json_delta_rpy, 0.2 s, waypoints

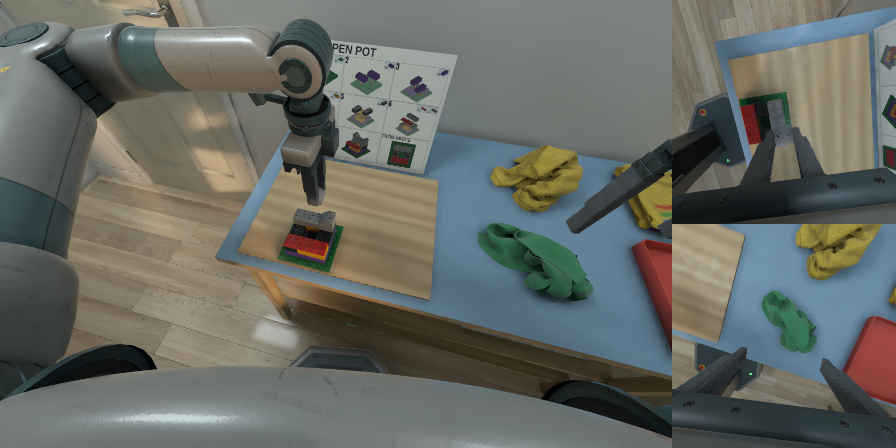R 369 -419 237, 0 0 -100, 0 -100 0, 128. L 474 69 149, 1 -1 -100, 97 -22 1, 30. Camera 125 3 569, 55 4 -84, 7 -100 0

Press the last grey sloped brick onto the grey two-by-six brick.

{"right": {"position": {"x": -0.1, "y": 0.1, "z": 0.0}, "rotation": {"roll": -0.1, "pitch": 0.0, "yaw": 0.0}}, "left": {"position": {"x": -4.3, "y": 37.4, "z": -31.7}, "rotation": {"roll": 0.5, "pitch": 0.2, "yaw": 0.8}, "grip": 0.16}}
